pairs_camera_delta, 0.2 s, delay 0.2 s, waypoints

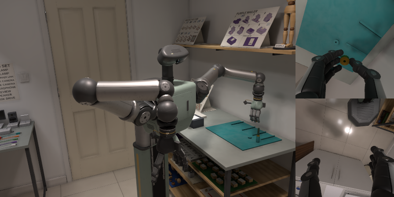R 79 269 895, 5 96 27, 75 -21 63, 126, tips 0 -75 145, 23 74 147, 0 74 147, -23 74 147. L 789 151 1727, 5 96 27, 68 -23 69, 20, tips 0 20 145, 23 -12 146, 0 -18 147, -23 -14 146. Base. Camera 800, -5 -96 -27

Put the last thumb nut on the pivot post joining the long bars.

R: position x=+2 y=+0 z=-1 rotation rx=+0.3 ry=+0.1 rz=-0.2 | L: position x=-12 y=-8 z=+1 rotation rx=-0.1 ry=+0.0 rz=+0.0 grip=-15 thumb thumb_x=+0 thumb_y=-4 thumb_z=-1 index index_x=+0 index_y=-1 index_z=+0 middle middle_x=+0 middle_y=+6 middle_z=-2 ring ring_x=+0 ring_y=-1 ring_z=+0 | base forward=+0 left=+0 turn_left=+0.0
